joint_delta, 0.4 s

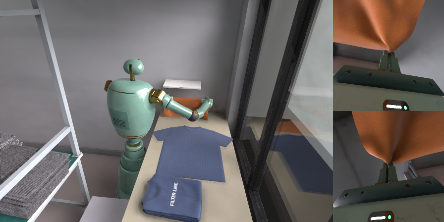R joints 31 57 -18 76 119 -31 -47, 635 -466 1043, 92 32 -23, -33 94 1, 4. L joints 61 -18 -85 76 33 -143 145, 507 -102 1040, 91 32 -25, -33 94 0, 6. Torso joints 364. Base. Camera -1182 -943 1877, 79 40 -47, 46 -89 1

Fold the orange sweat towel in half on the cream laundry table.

R467577447538463497594496 L428476540510517480496501 B500500500
